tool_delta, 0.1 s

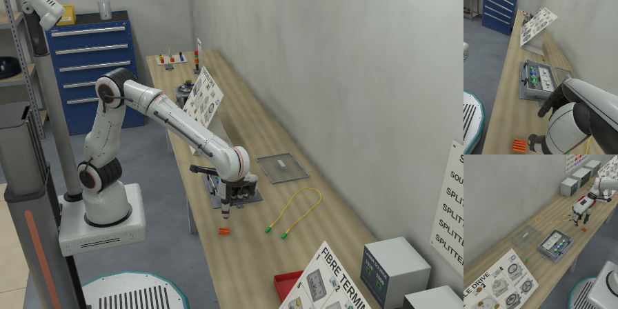R -41 870 1217, -12 99 3, 23 -1 97, 25, tips 22 34 177, 22 99 178, 9 61 105, -14 57 94, -30 56 85. Base. Camera 952, -2 48 88, 100 4 0

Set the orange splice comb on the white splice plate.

R498474512503500482499t500500500i500499500m500500500r500500499l499500500 B500500500
